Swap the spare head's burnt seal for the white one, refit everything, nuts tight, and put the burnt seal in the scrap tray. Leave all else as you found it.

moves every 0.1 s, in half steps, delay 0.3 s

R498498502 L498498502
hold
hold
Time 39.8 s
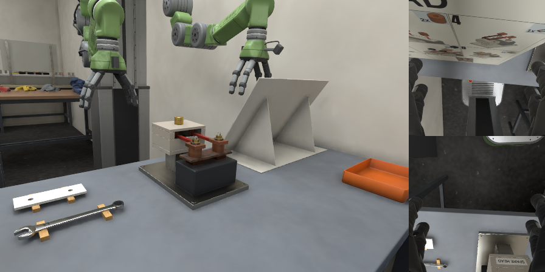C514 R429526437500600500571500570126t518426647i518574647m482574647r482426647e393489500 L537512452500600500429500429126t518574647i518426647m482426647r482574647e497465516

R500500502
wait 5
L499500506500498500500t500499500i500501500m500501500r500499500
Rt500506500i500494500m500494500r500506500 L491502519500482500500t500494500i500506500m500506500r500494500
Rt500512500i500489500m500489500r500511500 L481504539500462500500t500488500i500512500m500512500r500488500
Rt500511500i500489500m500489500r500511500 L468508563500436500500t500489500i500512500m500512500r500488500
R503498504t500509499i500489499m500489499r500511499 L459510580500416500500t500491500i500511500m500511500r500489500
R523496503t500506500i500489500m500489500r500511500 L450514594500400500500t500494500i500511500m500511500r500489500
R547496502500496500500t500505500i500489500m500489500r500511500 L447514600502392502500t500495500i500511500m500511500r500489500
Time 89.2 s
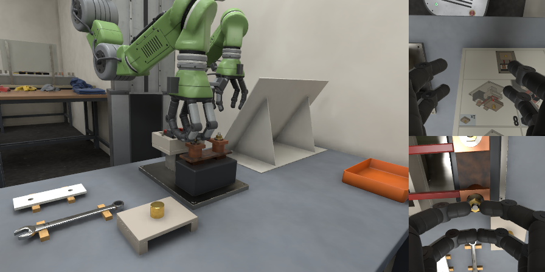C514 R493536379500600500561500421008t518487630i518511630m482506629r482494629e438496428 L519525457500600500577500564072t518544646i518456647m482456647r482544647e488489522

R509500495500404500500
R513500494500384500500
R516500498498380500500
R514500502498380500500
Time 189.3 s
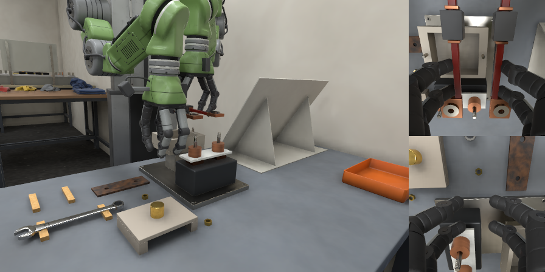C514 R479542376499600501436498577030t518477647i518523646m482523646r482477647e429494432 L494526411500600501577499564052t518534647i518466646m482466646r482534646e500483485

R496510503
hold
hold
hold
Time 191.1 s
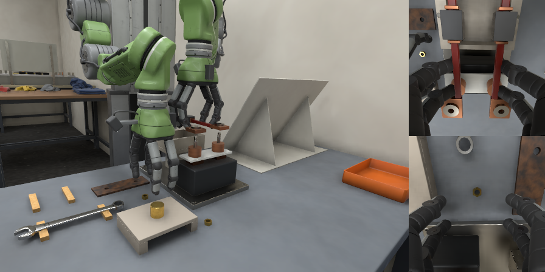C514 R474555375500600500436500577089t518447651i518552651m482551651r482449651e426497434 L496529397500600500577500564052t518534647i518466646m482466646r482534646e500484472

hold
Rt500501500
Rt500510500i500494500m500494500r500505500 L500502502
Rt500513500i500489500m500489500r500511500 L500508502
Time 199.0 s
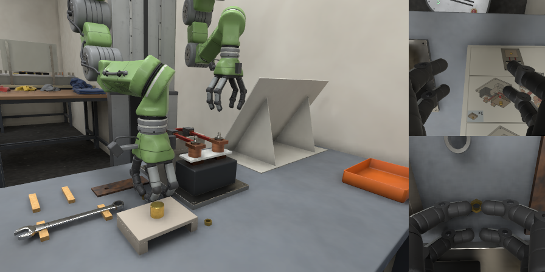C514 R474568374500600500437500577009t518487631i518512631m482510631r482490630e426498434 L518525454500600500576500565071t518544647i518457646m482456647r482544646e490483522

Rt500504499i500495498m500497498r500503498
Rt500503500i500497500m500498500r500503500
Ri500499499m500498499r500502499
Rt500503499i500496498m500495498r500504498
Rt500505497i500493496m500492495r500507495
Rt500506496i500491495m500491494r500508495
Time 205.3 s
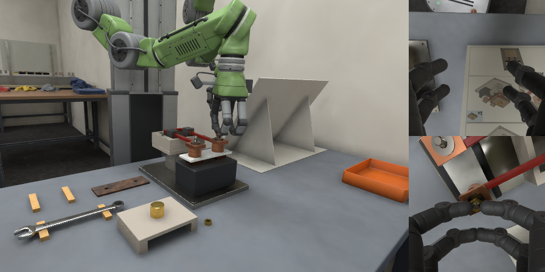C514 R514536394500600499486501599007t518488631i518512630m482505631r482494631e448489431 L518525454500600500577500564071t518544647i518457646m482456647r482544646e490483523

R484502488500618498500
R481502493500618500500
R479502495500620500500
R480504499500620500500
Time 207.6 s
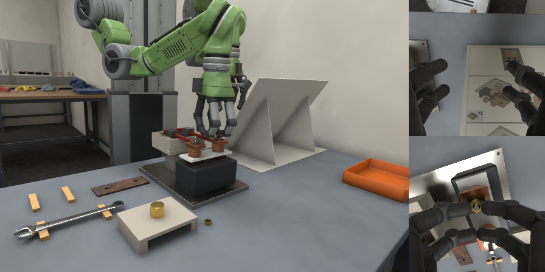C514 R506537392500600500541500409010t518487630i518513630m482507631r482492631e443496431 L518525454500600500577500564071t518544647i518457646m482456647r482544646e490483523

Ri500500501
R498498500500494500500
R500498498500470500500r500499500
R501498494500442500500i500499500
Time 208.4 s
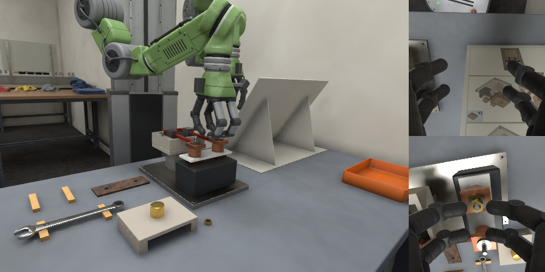C514 R506536391500600500559500419020t518482630i518518631m482517631r482483630e444495430 L518525454500600500577500564071t518544647i518457646m482456647r482544646e490483523

R516498500500384498500
R517498504500384498500
R513498508500384500500
R514498510500384500500
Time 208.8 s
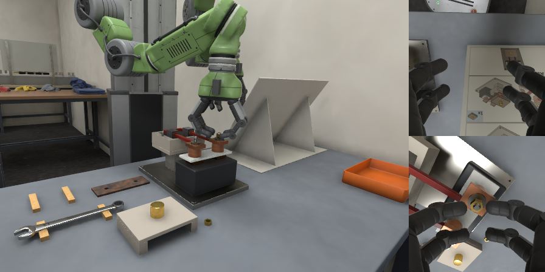C514 R509537389499600500599501485019t518482630i518518631m482517631r482483630e446493429 L518525454500600500577500564071t518544647i518457646m482456647r482544646e490483523

R512500512500384500500
R508500515500384500500
R504498518500386500500
R500498518500384498500
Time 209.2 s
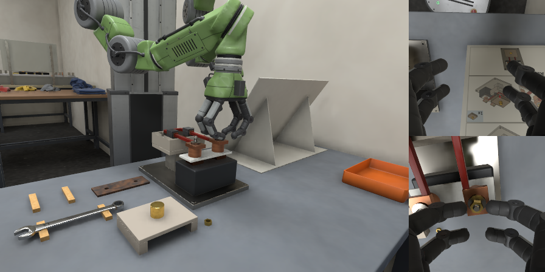C514 R513537390500600500578500562019t518482630i518518631m482517631r482483630e448491429 L518525454500600500577500564071t518544647i518457646m482456647r482544646e490483523

R499498518500384498500
R495498519500384500500
R490498517498384500500
R488500516500384500500
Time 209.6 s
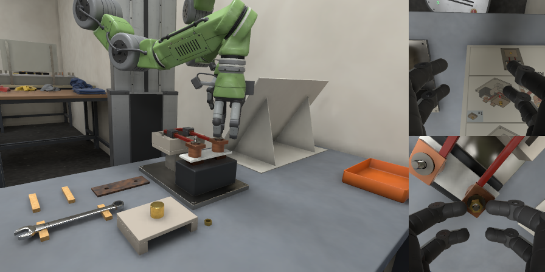C514 R514537393500600500507500600019t518482630i518518631m482517631r482483630e448489430 L518525454500600500577500564071t518544647i518457646m482456647r482544646e490483523

R486500514500386500500
R483498510500384500500
R481498507500384500500
R480500503500384500500
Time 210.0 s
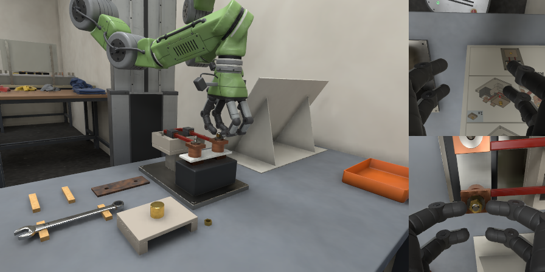C514 R513537397500600500431500572019t518482630i518518631m482517631r482483630e446488432 L518525454500600500577500564071t518544647i518457646m482456647r482544646e490483523

R480500501500384500500
R481500497500384500500
R483498492500384500500
R484498490500392500500
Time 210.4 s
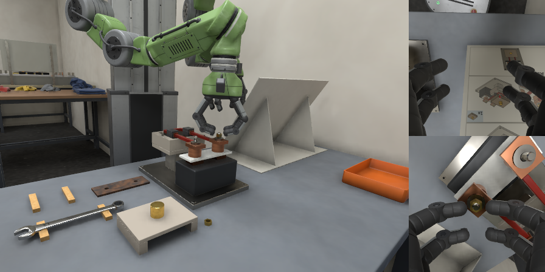C514 R510537398500600500400500498019t518482630i518518631m482517631r482483630e443487434 L518525454500600500577500564071t518544647i518457646m482456647r482544646e490483523

R491498493500430500500
hold
hold
R498500502
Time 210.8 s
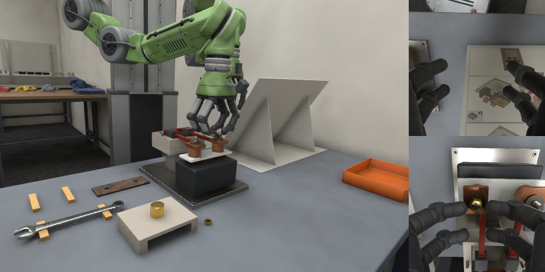C514 R506537396500600500433500426019t518482630i518518631m482517631r482483630e440485434 L518525454500600500577500564071t518544647i518457646m482456647r482544646e490483523

Rt500503500i500497499m500497499r500503500
Rt500505500i500495499m500495499r500505500
Ri500495500m500495500
Rt500504500i500495500m500495500r500505500
Ri500496500m500496500r500504500
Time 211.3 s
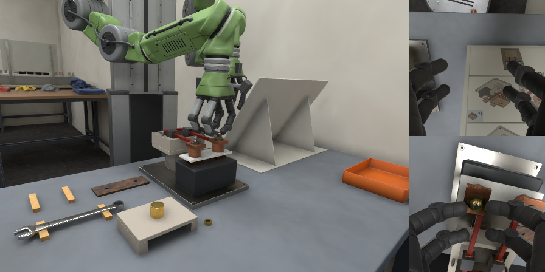C514 R506537396500600500442500419018t518483630i518517631m482517631r482483630e440484434 L518525454500600500577500564071t518544647i518457646m482456647r482544646e490483523

Rt500498500i500499500m500499500r500501500
Rt500500499i500496498m500498498r500502498
Rt500501498i500495497m500497497r500503497
Rt500504499i500494497m500495498r500505498
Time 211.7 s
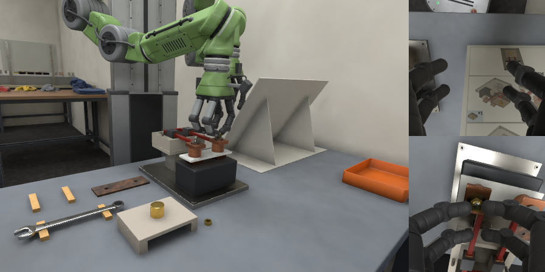C514 R506537396500600500442500419009t518488631i518513631m482511630r482489631e440484434 L518525454500600500577500564071t518544647i518457646m482456647r482544646e490483523

R500498502500508500500
R503500504500524500500
R507500507500562500500
R512502511500598500500
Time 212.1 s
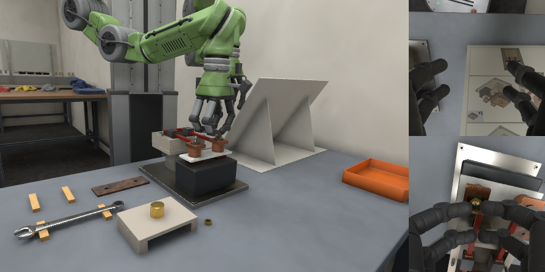C514 R506536396500600500441500419008t518488630i518512630m482508628r482493628e440484434 L518525454500600500577500564071t518544647i518457646m482456647r482544646e490483523

R515502508500616500500
R517502506500620500500
R516502502500620500500
R516502498500620500500
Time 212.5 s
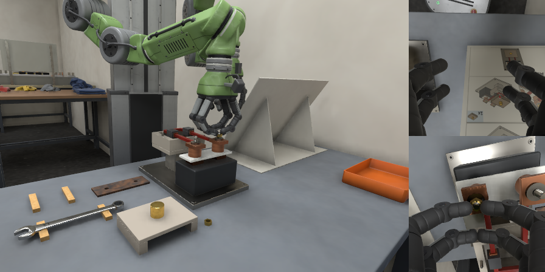C514 R508536398500600500409500458008t518488630i518512630m482507629r482493629e441486434 L518525454500600500577500564071t518544647i518457646m482456647r482544646e490483523

R515502494500620500500
R513502490500620500500
R510502486500620500500
R506502485500620500500
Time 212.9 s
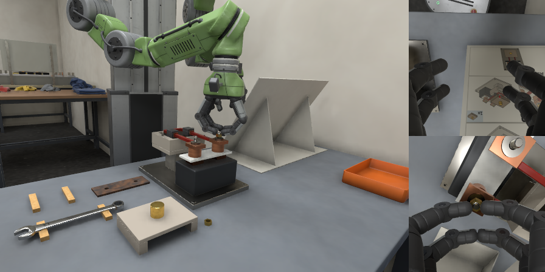C514 R512536398500600500409500541008t518488630i518512630m482507629r482493629e444488433 L518525454500600500577500564071t518544647i518457646m482456647r482544646e490483523

R502500484500622498500
R500502482500622498500
R494502483502620498500
R490502483502620500500
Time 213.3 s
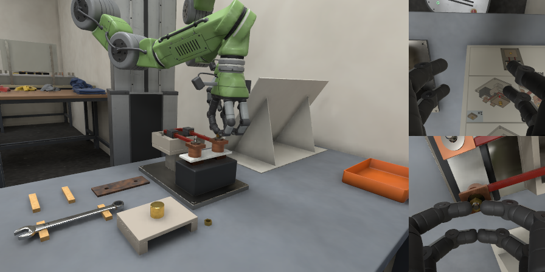C514 R514536395499600499471500596008t518488630i518511630m482507629r482493629e448489431 L518525454500600500577500564071t518544647i518457646m482456647r482544646e490483523

R488502486500620500500
R484502488500620500500
R481502491500620500500
R479502495500620500500
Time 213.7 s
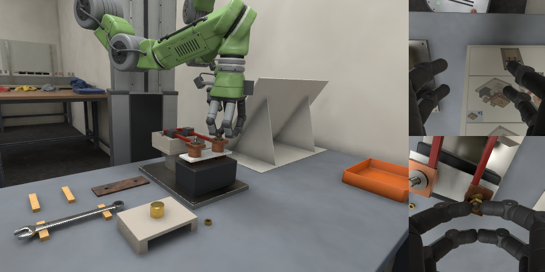C514 R514536391500600500554500584008t518488630i518512630m482507629r482493629e449490429 L518525454500600500577500564071t518544647i518457646m482456647r482544646e490483523

R478502499500620500500
R478502503500620500500
R479502507500620500500
R481502511500620500500
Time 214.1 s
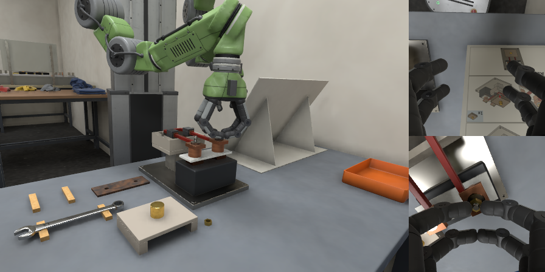C514 R511536389500600500599500515008t518488630i518512630m482507629r482493629e448492428 L518525454500600500577500564071t518544647i518457646m482456647r482544646e490483523

R484502514500620500500
R486502516500612500500
R491502511500574500500
R495502507
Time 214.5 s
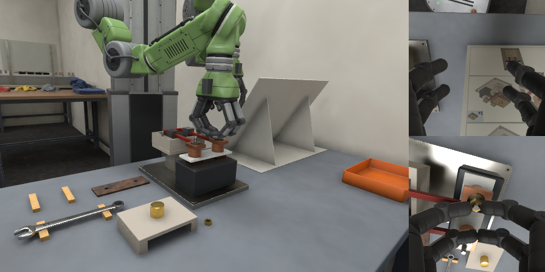C514 R507536390500600500576500435008t518488630i518512630m482507629r482493629e445495430 L518525454500600500577500564071t518544647i518457646m482456647r482544646e490483523

hold
hold
Ri500495498
Rt500501500i500498500m500499500r500501500
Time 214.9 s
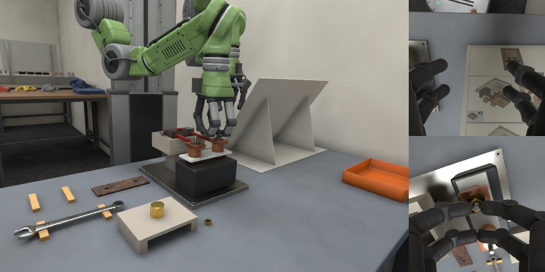C514 R506536392501600500541500409008t518488630i518512630m482507629r482493629e443496431 L518525454500600500577500564071t518544647i518457646m482456647r482544646e490483523

Rt500499500i500501500m500501500r500499500
Rt500498500m500502500r500498500
Rt500497500i500502500m500503500r500497500
Rt500497500i500503500m500503500r500497500
Rt500496500i500506500m500507500r500493500
Rm500507501r500493501
Ri500503500r500494501
Rm500504501
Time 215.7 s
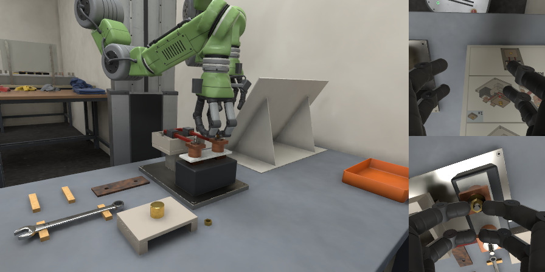C514 R506537392500600500541500409012t518485630i518514630m482510629r482491629e443496431 L518525454500600500577500564071t518544647i518457646m482456647r482544646e490483523

R498498500500496500500i500499500m500502501r500498501
R501498496500472500500
R503498494500442500500
R509498491498412500500
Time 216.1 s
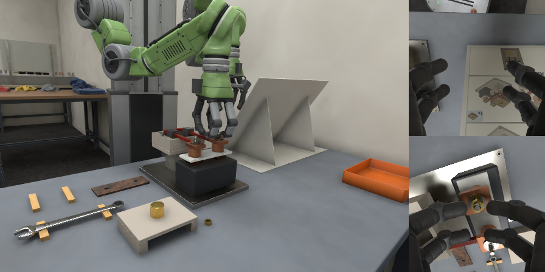C514 R506537392500600500542500409020t518483630i518518630m482516630r482484630e443496431 L518525454500600500577500564071t518544647i518457646m482456647r482544646e490483523

R511500490498394500500
R513498492500386500500
R514498496500386500500
R516498500500384500500
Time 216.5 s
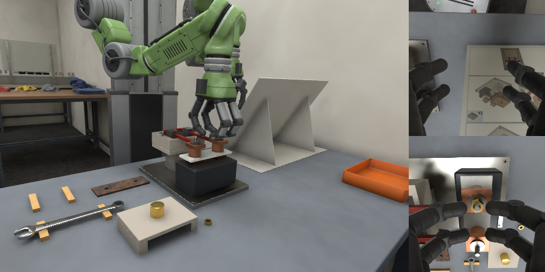C514 R507537390500600500572500431019t518482630i518517630m482517630r482483630e444495430 L518525454500600500577500564071t518544647i518457646m482456647r482544646e490483523

R515500504500384500500
R515498506500384500500
R514498510500384500500
R512498512500384498500
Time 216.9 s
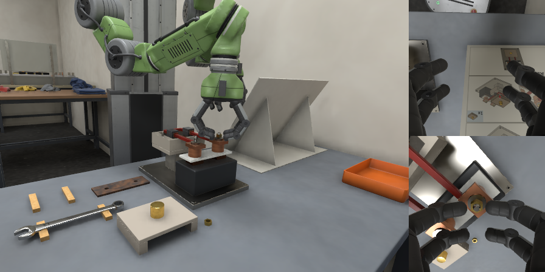C514 R510537389500600500600500505019t518482630i518517630m482517630r482483630e447493429 L518525454500600500577500564071t518544647i518457646m482456647r482544646e490483523

R508498515500384498500
R504498518500384500500
R501498520500384500500
R497500521500386500500
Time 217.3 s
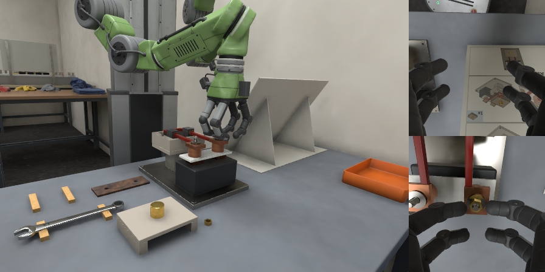C514 R513537391500600500564500577019t518482630i518517630m482517630r482483630e449491429 L518525454500600500577500564071t518544647i518457646m482456647r482544646e490483523

R495500519500384500500
R492498517500384500500
R488498516500384500500
R486498512500384500500
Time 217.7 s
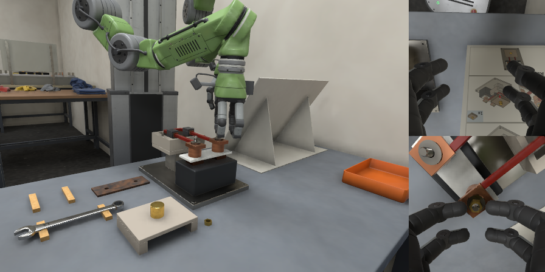C514 R514537394500600500486500599019t518482630i518517630m482517630r482483630e448490431 L518525454500600500577500564071t518544647i518457646m482456647r482544646e490483523

R483500510500384500500
R481498507500384498500
R480500505500384498500
R480498499500384500500
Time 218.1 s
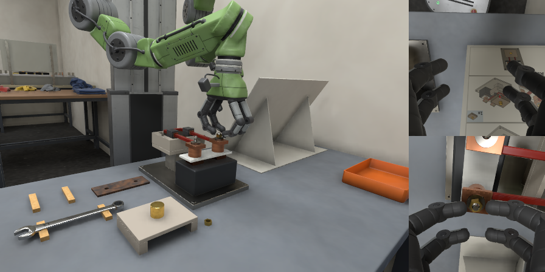C514 R512537397499600500418500557019t518482630i518517630m482517630r482483630e446488433 L518525454500600500577500564071t518544647i518457646m482456647r482544646e490483523

R481500497500384500500
R483500492500386500500
R485500492500392500500
R491498493498430500500
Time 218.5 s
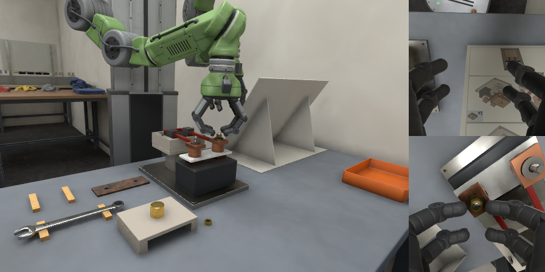C514 R509537398500600500403500477019t518482630i518517630m482517630r482483630e442487434 L518525454500600500577500564071t518544647i518457646m482456647r482544646e490483523

R496498499500472500500
hold
R498500500500500500500
Rt500503500i500498500m500498500r500502500
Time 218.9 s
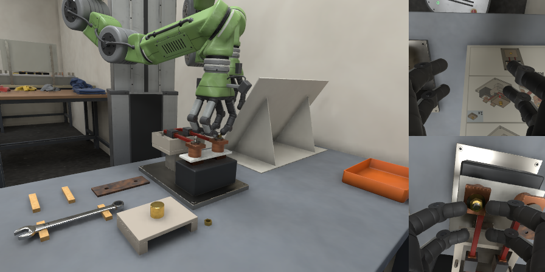C514 R506537396500600500440500420019t518482630i518517630m482517630r482483630e440485434 L518525454500600500577500564071t518544647i518457646m482456647r482544646e490483523

Rt500505500i500496500m500495500r500505500
R498498502
Rt500504500i500496500m500495500r500505500
Ri500496500m500496500r500504500
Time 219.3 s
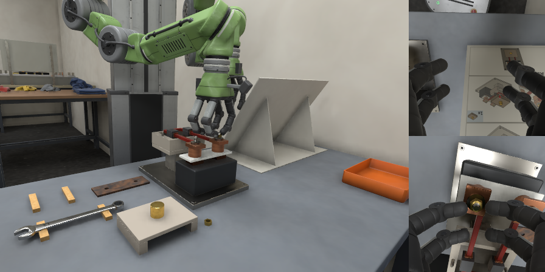C514 R506537396500600500442500418017t518484630i518516630m482516630r482484630e440485434 L518525454500600500577500564071t518544647i518457646m482456647r482544646e490483523

Rt500500501i500496500
Rt500500499i500498499m500498499r500502499
Rt500501498i500496497m500497497r500503497
R500500502500502500500
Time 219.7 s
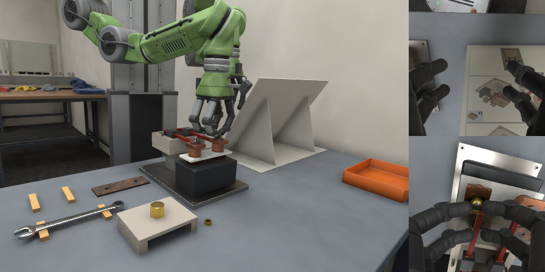C514 R506537396500600500442500418009t518488630i518513631m482511630r482489630e440485434 L518525454500600500577500564071t518544647i518457646m482456647r482544646e490483523

R500500502500510500500t500503499i500495498m500496499r500504499
R503500504500524500500m500497500r500503500
R507500507500562500500
R512500511500598500500
R515502508500616500500
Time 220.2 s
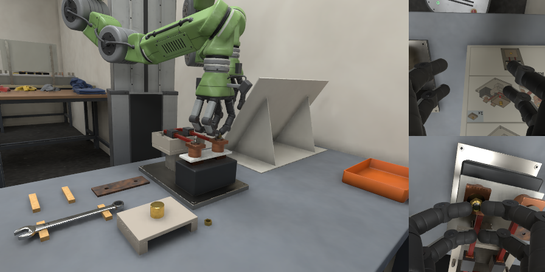C514 R506537396500600500440500420008t518488629i518512629m482508628r482492628e440485434 L518525454500600500577500564071t518544647i518457646m482456647r482544646e490483523

R517502506500620500500
R516502502500620500500
R516502498500620500500
R515502494500620500500
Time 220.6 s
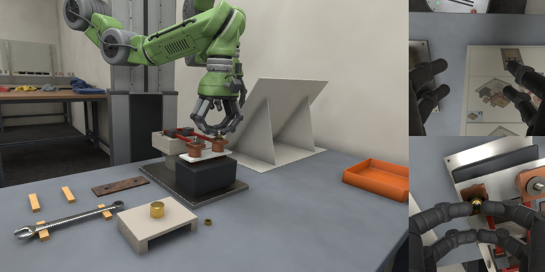C514 R508537398500600500405500468008t518488630i518512630m482507629r482493629e442487434 L518525454500600500577500564071t518544647i518457646m482456647r482544646e490483523

R513502490500620500500
R510502486500620498500
R508502485500622498500
R504502483502622498500
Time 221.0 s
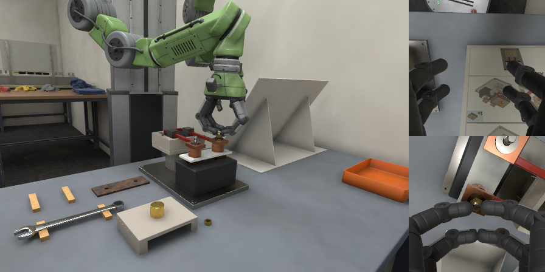C514 R512537397500600499414500550008t518488630i518512630m482507629r482493629e445488433 L518525454500600500577500564071t518544647i518457646m482456647r482544646e490483523

R500502482502620500500
R496502482500620500500
R492502483500620500500
R488502486500620498500
